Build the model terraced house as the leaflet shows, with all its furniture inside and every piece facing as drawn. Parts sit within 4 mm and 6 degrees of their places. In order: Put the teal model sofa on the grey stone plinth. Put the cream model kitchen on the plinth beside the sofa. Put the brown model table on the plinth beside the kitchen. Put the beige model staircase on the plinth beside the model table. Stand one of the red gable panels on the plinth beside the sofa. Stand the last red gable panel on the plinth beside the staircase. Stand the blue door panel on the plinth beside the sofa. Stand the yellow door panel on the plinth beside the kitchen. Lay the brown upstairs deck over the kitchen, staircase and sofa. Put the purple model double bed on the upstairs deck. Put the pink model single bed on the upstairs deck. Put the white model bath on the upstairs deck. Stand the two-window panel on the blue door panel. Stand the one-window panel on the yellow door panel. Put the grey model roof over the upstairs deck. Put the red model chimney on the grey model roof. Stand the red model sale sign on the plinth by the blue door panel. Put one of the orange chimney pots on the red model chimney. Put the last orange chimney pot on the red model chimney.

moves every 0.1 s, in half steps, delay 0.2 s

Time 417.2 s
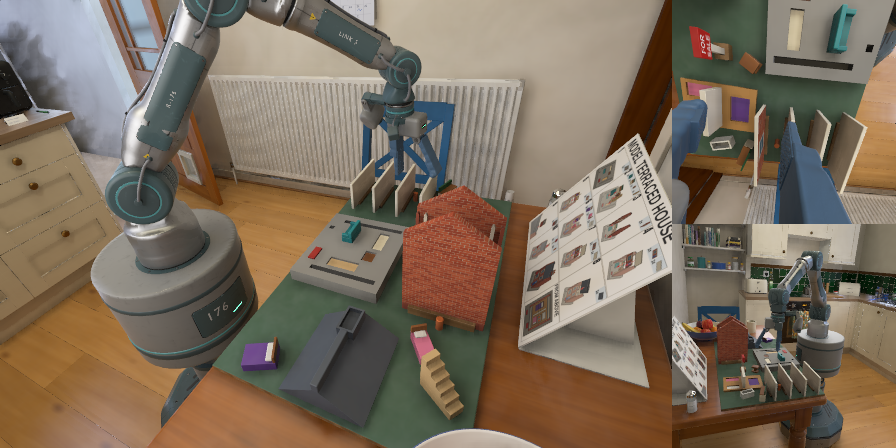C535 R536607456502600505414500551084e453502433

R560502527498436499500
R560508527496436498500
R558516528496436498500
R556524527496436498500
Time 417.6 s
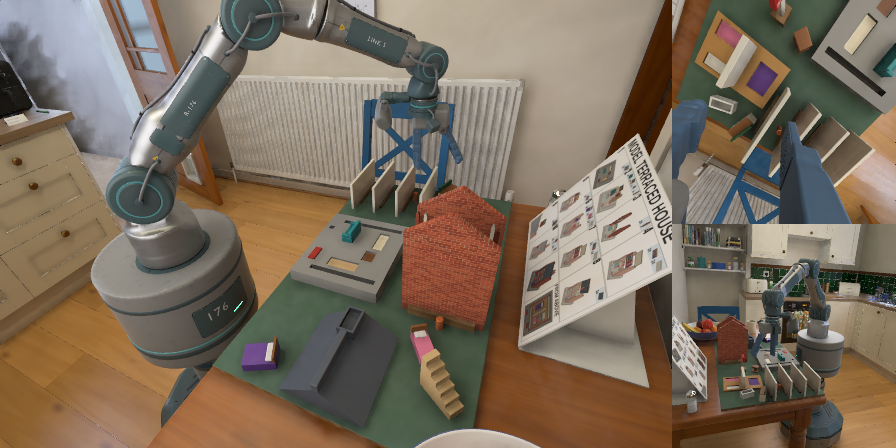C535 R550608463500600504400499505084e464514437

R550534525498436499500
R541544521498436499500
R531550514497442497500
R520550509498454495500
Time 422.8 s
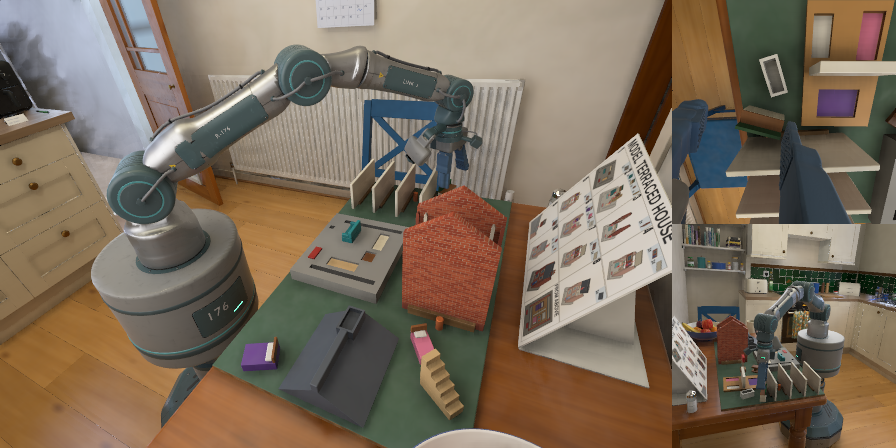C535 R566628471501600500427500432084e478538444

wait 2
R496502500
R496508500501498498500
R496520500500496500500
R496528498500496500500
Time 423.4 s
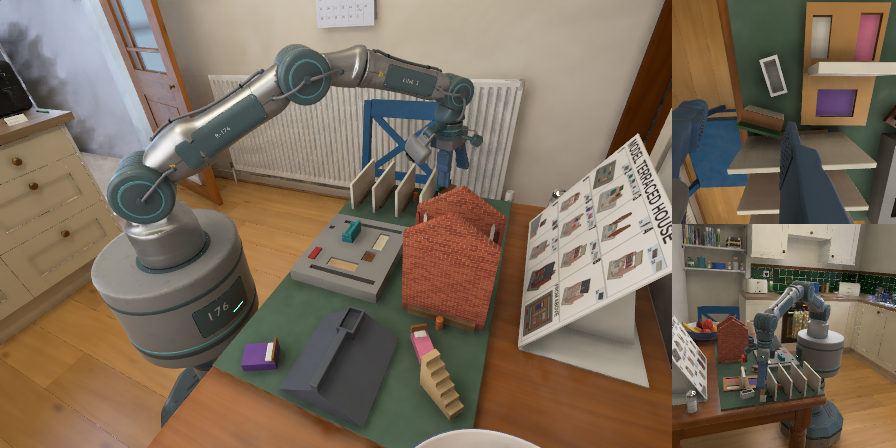C535 R566629471501600500427500431084e478538444

R498536499
R497534501
R497524501
R497514501
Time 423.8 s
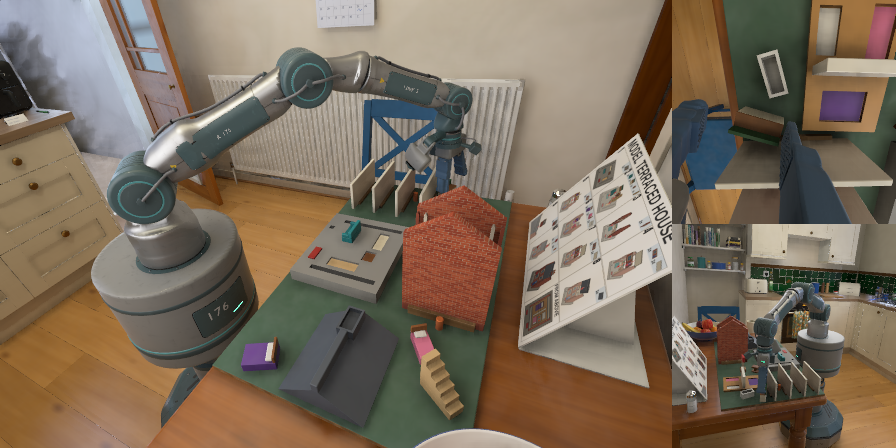C535 R566636471500600500429500430084e479541444

hold
hold
R498496499
R498496499500500500475
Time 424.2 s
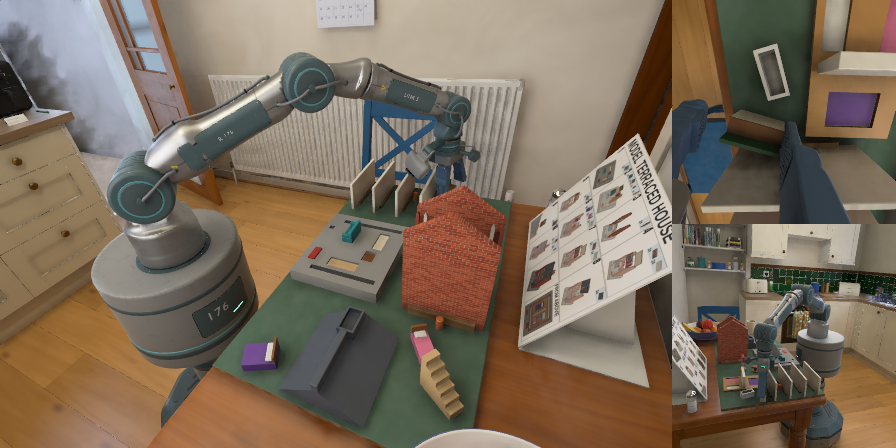C535 R566639471501600500429500430084e480542444

hold
hold
hold
hold
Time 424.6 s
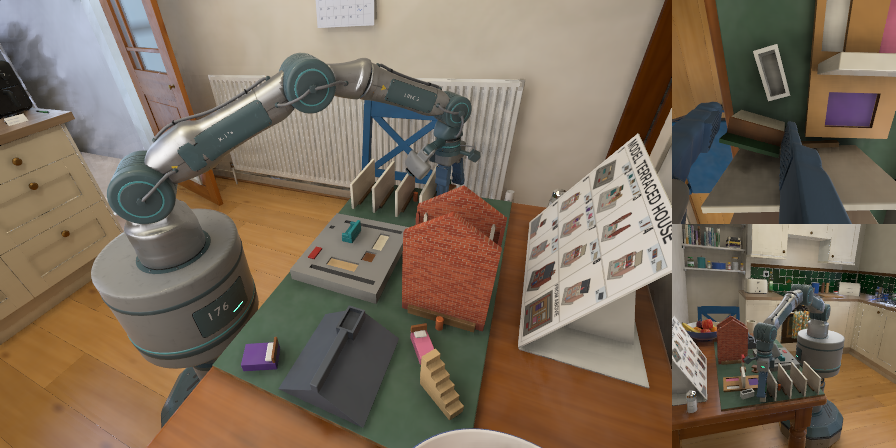C535 R566639471501600500429500430062e480542444

R496500500498500499496
hold
hold
hold
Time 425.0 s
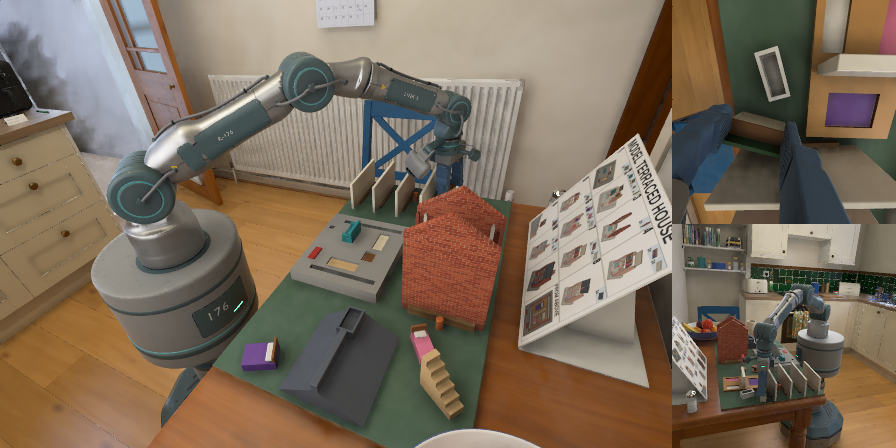C535 R567638471502600500428502430062e479541444

R494500499498498504500
R494498499498498504522
hold
hold
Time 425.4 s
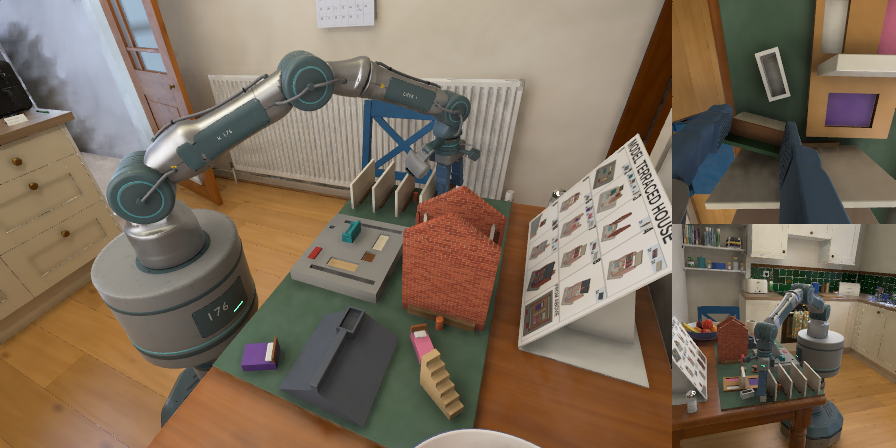C535 R567638471502600500428501430061e479542444

hold
hold
hold
hold
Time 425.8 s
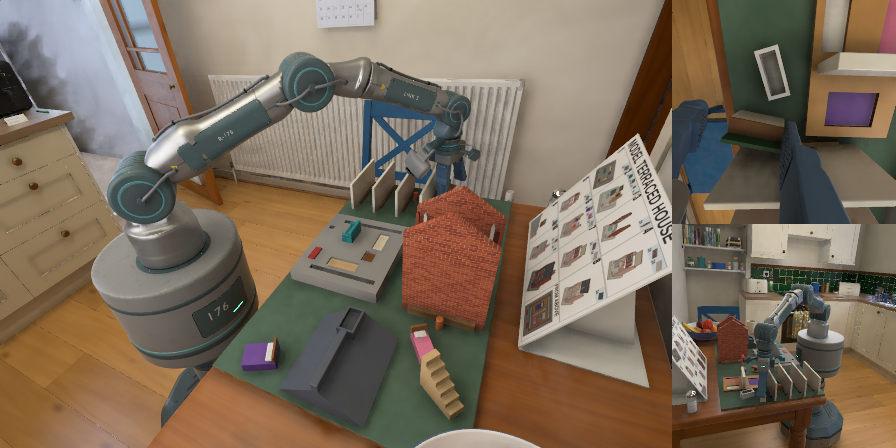C535 R566638471501600499429500430084e480542444

hold
R498494499
R498486499
R496476498
R496462498
R496454498
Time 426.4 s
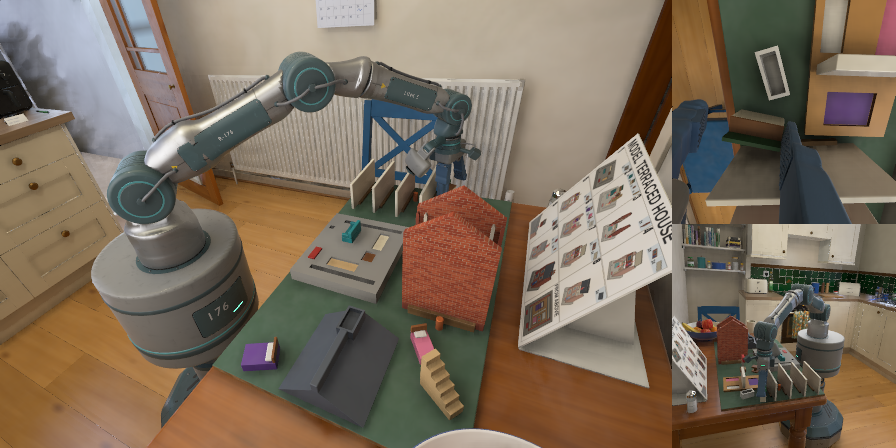C535 R566636471501600499429500430084e479541444

R497458501
R497470501
hold
R496492498
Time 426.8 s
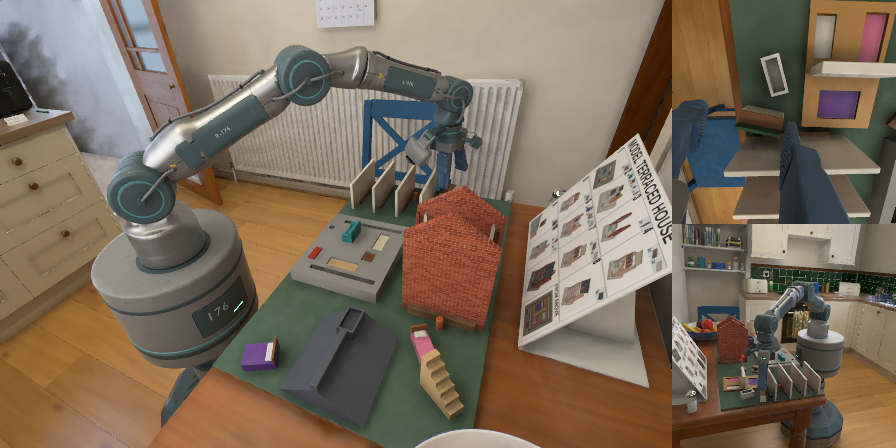C535 R566629471501600499429500430084e478538444

hold
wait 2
R502502496500496500500
R503508493501492498500
R507520490501490498500
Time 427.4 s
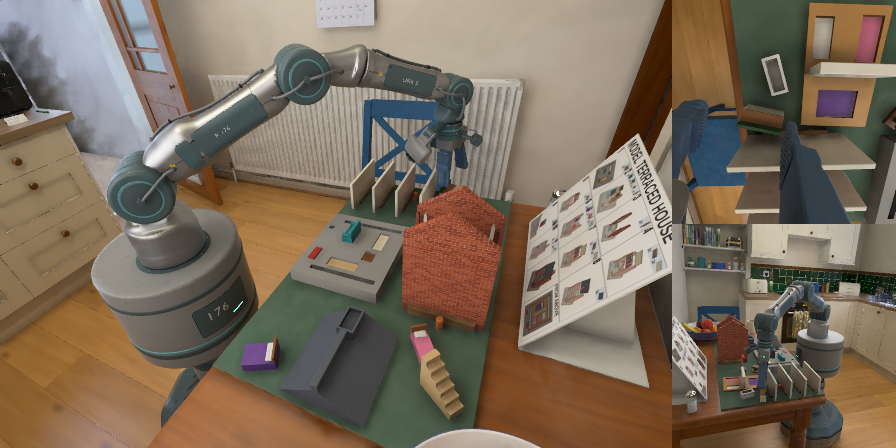C535 R567628471501600499430500429084e478538444

R507528490500490500500
R502538495500492500500
R500536500
R497528501
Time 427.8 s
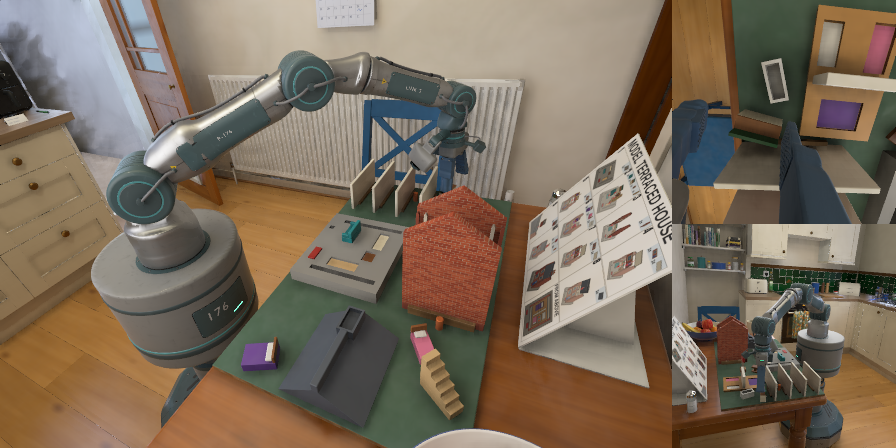C535 R568635469501600500435500424084e480542443

R499516502
hold
R498498499
R496496498500500500471
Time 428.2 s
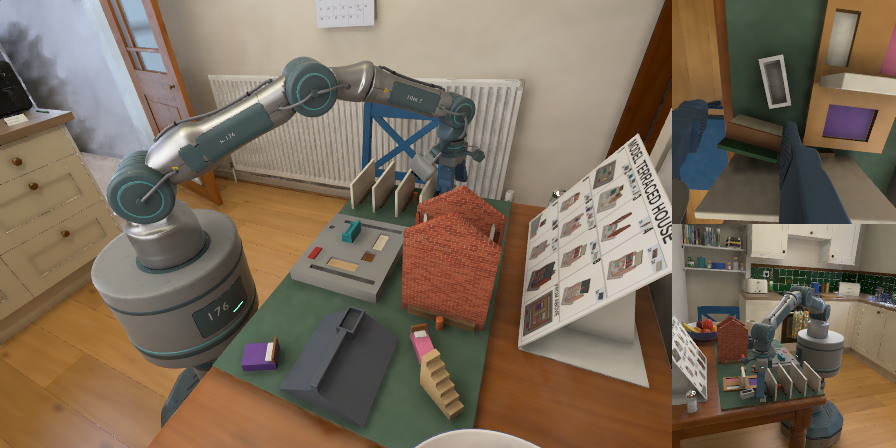C535 R569639469501600500435500424084e481545444

hold
hold
hold
hold
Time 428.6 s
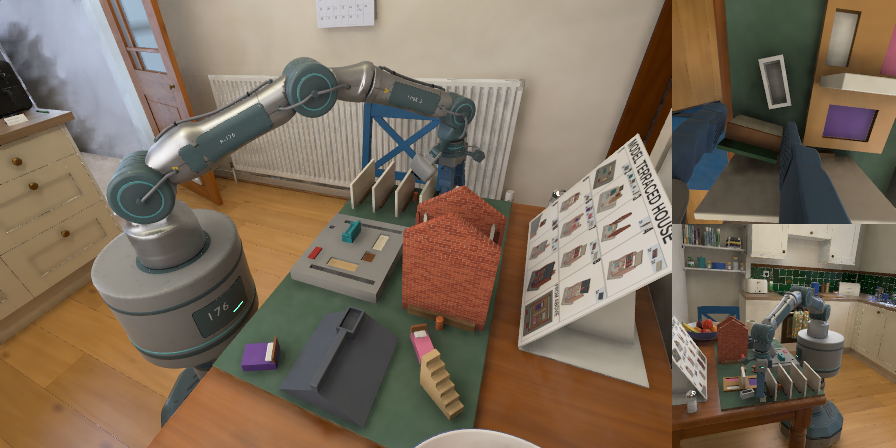C535 R569639469501600500435501424062e481545443

hold
R496500498500500500492
hold
hold
hold
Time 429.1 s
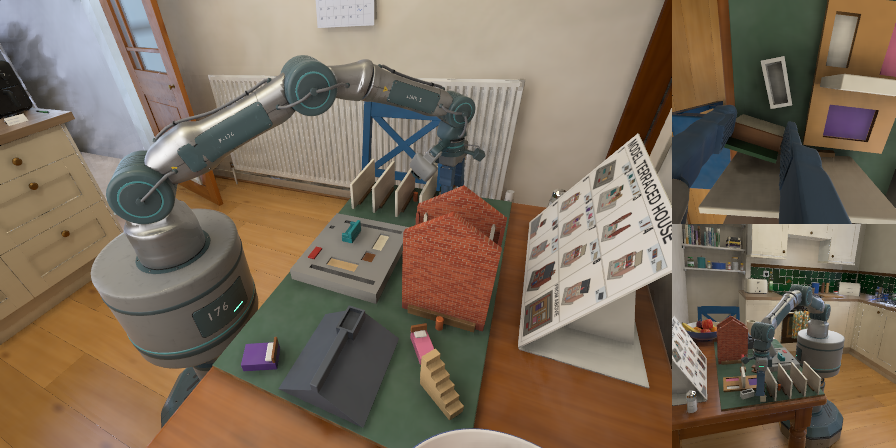C535 R569638469502600502435503424057e481543443

hold
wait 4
R495506498
R495504498494500504527
hold
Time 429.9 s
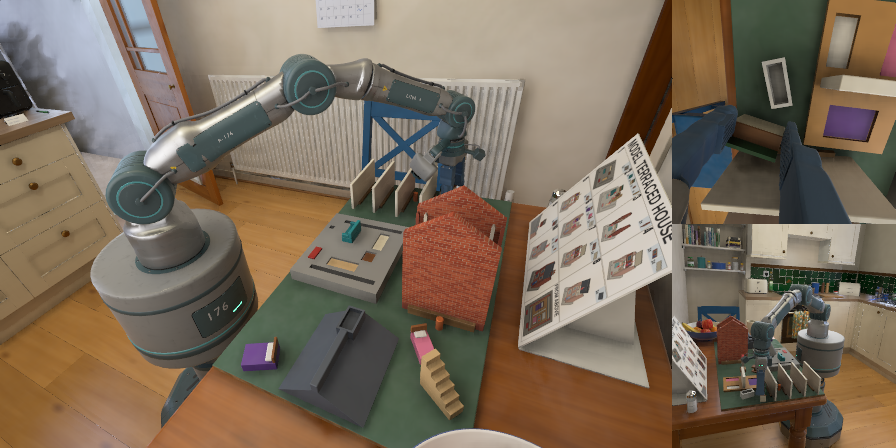C535 R569638469502600502435503424056e481543443

hold
hold
hold
hold
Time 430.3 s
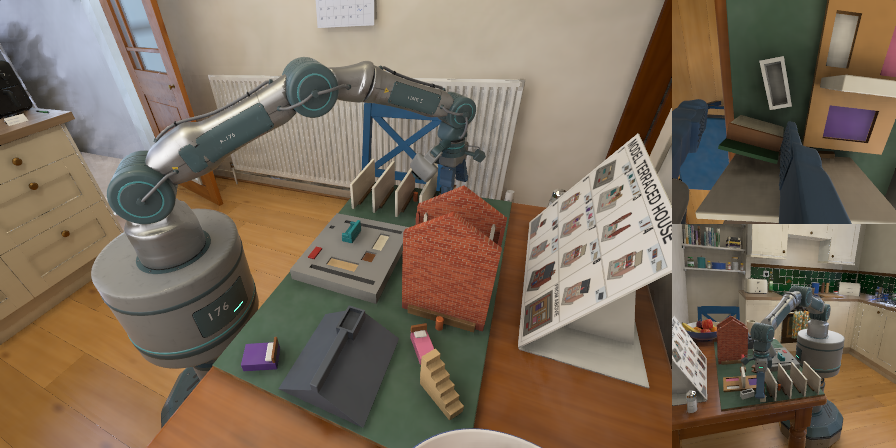C535 R569639469501600500435501424084e481545443

R496494500
R496486500
R496474498
R496460498
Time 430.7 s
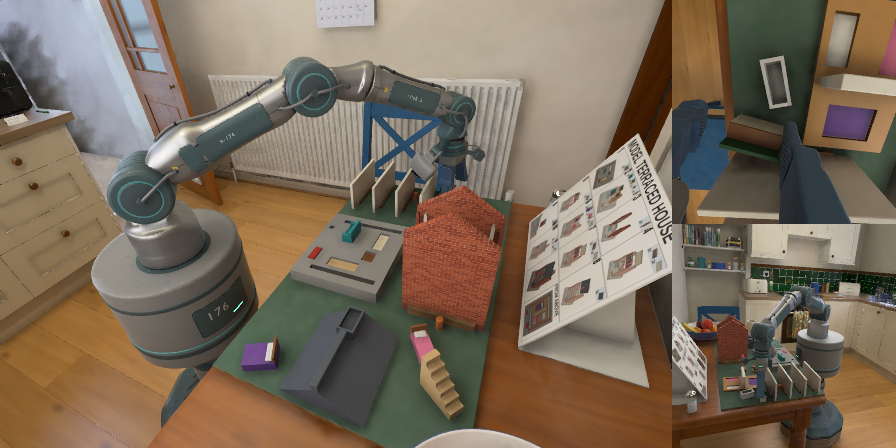C535 R569638469501600500435500424084e481544444

R496452498
R498458499
R498470499
R497482501
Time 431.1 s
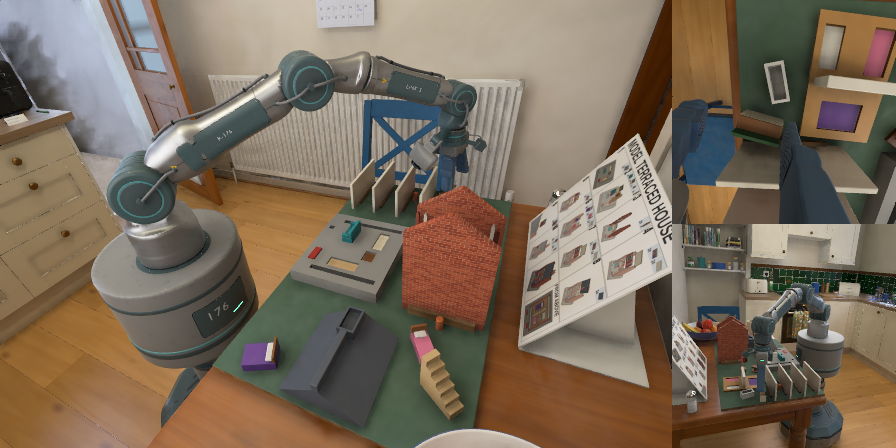C535 R568630469501600500435500424084e479541443

hold
hold
R496498498
hold
hold
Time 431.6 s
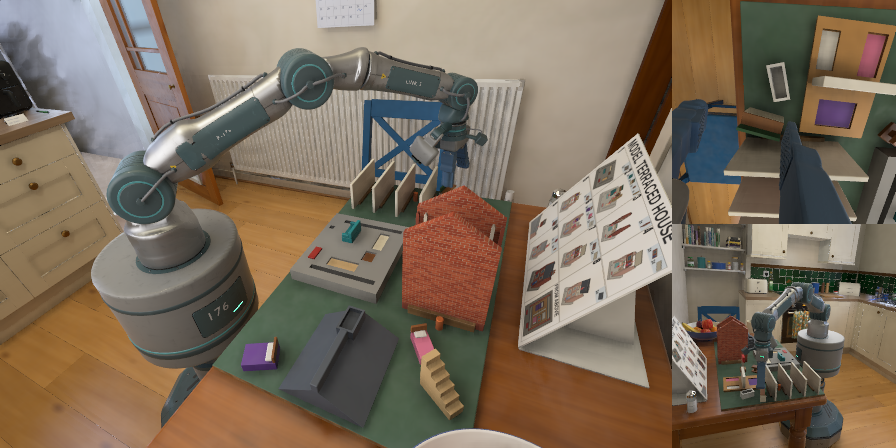C535 R569628469501600500435500424084e479540443

hold
R496500498
R496508498
R495518498
R495526498500498500500
